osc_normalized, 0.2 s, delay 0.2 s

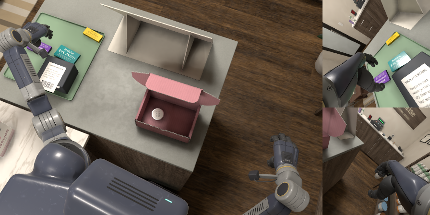R 455 -289 1031, 24 6 -97, 94 24 24, 60, tips 15 9 124, 21 84 125, 4 84 125, -12 85 122, -27 87 109. L 453 663 1003, -1 21 -98, -100 -4 0, 63, tips 15 -7 125, 24 -86 125, 6 -86 126, -10 -40 66, -21 -39 60. Base. Camera 80 -52 2096, 30 15 -94, 46 -89 0

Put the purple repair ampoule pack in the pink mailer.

[0.000, 0.000, 0.000, 0.000, 0.000, 0.000, -0.25, 0.000, 0.000, 0.000, 0.000, 0.000, 0.000, 0.000, 0.000, 0.000, 0.000, 0.000, 0.000, 0.000, 0.000, 0.000, 0.023, 0.148, 0.003, -0.011, -0.006, -0.011, -0.32, 0.000, 0.000, 0.000, 0.000, 0.000, 0.000, 0.000, 0.000, 0.000, 0.000, 0.000, 0.000, 0.000, 0.000, 0.000, 0.000, 0.000, 0.000]
